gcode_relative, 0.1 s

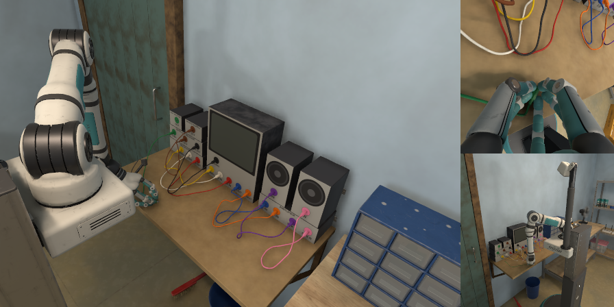R 380 183 22, 52 -47 -71, -80 -56 -22, 17, tips 0 -16 146, 15 -5 147, 9 13 147, -8 15 147, -16 -7 147. Base. Camera -96 -623 853, 63 55 -55, 69 -72 7

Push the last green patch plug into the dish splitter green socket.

G91 G1 X-0.3 Y0.3 Z5.0 A0.0 B0.0 C0.0 S22.5
M100 (little) -0.5 1.0 0.3
